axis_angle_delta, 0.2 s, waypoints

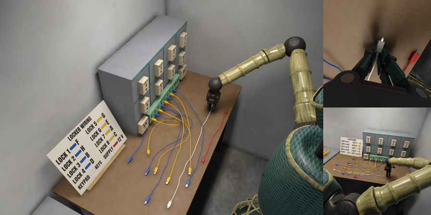R 628 -421 30, 2 -13 -99, -99 -12 0, 14. Base. Camera 295 818 1265, 36 -61 -71, -86 -51 0

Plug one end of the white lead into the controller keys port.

position: 0.4 -0.1 3.2; rotation: 0.12 -0.40 0.91 5.0; gripper: 0.0
base: 0.0 0.0 0.0
